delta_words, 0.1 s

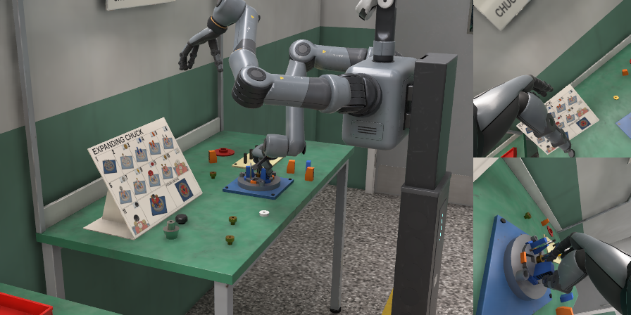R 102 735 2158, 22 85 48, -51 -32 80, 15, tips 16 23 123, 25 64 125, 6 44 64, -14 42 56. L -105 346 2031, 0 100 0, 89 0 -46, 96, tips 17 13 122, 29 -106 123, 6 -107 125, -18 -107 121. Base. Camera 813, 0 31 95, 100 0 0

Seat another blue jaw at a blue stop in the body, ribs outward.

R open 2t500499500i500503500m500500501r500500501 L right 0 B500500500
